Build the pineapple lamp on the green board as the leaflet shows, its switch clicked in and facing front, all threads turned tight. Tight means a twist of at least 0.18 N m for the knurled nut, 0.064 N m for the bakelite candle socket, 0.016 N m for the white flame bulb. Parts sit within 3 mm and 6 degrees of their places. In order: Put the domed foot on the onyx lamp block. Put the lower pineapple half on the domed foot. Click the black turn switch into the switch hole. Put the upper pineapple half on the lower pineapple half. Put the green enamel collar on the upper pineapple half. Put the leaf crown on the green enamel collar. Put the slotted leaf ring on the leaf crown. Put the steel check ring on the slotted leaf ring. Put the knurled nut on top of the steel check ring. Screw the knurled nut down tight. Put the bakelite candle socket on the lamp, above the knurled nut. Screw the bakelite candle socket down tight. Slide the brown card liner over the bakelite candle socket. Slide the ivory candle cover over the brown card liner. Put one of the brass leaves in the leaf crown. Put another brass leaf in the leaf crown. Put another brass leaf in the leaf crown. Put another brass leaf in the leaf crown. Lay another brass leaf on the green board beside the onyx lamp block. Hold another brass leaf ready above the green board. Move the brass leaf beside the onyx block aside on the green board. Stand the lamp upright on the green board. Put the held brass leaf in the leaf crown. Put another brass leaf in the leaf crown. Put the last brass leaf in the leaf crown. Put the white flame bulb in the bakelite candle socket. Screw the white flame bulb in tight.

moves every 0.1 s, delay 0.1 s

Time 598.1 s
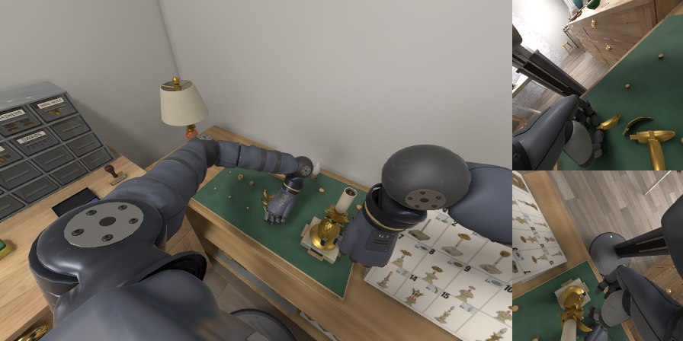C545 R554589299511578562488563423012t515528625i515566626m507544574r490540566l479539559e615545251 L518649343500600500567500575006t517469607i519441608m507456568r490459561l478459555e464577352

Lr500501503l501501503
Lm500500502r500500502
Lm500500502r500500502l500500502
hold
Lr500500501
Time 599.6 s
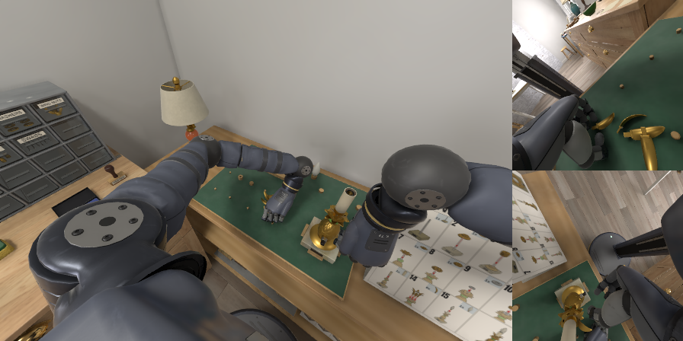C545 R554589299511578562488563423012t515528625i515566626m507544574r490540566l479539559e615545251 L517649345499600498570502571012t517472606i517433608m507457574r490460566l479461560e465578352

hold
Lt500496500i500504500
Li501505500
Lt501496500i501505500
Li501505500
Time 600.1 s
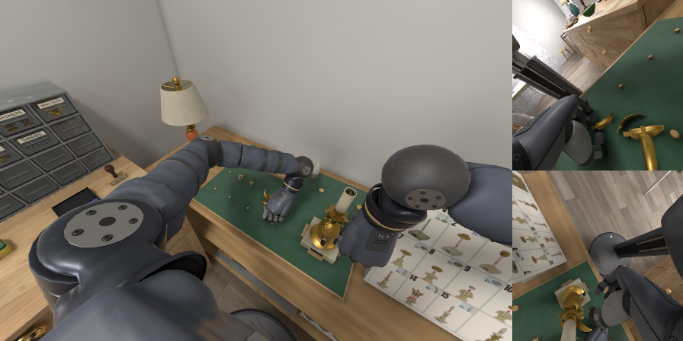C545 R554589299511578562488563423012t515528625i515566626m507544574r490540566l479539559e615545251 L517649345499600498571502571010t517471606i517435608m507457574r490460566l479461560e466578352

Lt500498500i500505500
Lt500498500i500505500
Lt500497500i500505500
Lt500497500i500505500
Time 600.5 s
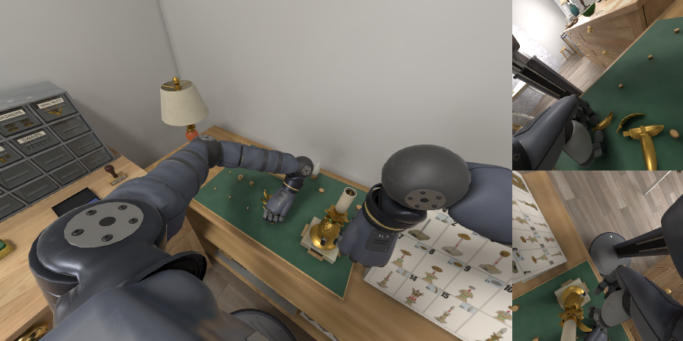C545 R554589299511578562488563423012t515528625i515566626m507544574r490540566l479539559e615545251 L517649345499600498571502571003t517467606i518442608m507457574r490460566l479461560e466578352

Lt500500499i500501500
Lt500498498i500502498m500500498r500500498l500499498
Lm500500497r500500497l501500497
Lt501497499i501503499m500500497r500500497l501500497
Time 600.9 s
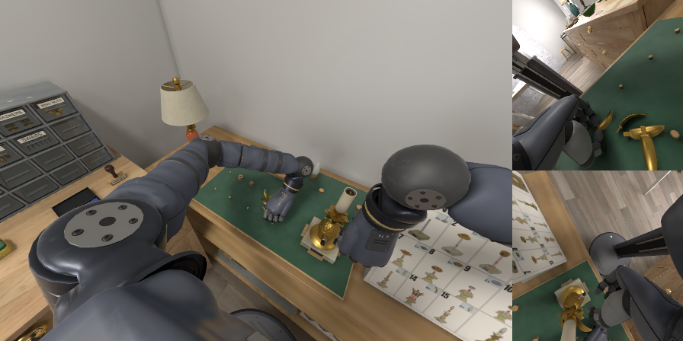C545 R554589299511578562488563423012t515528625i515566626m507544574r490540566l479539559e615545251 L517649345499600498571502571001t517467606i519444608m507457574r490460565l478461559e466578352

Lm500500497r500500497l501500498
Lm500500497l500499498
Li500503499m500500497r500499498l500499498
Lt500497499m500500497r500499498
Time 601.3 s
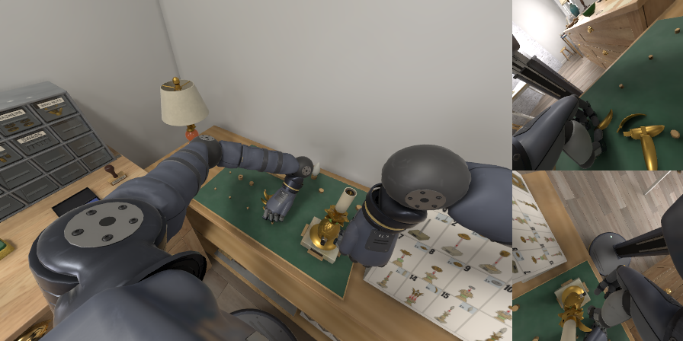C545 R554589299511578562488563423012t515528625i515566626m507544574r490540566l479539559e615545252 L517649345499600498571502571000t518465606i519444607m507457570r490460562l479460556e466578352

L499500501l500499498
L500498500m500499498r500499498
L500496500t500498499e501495502
L500495500m499500500r500499500l500500501
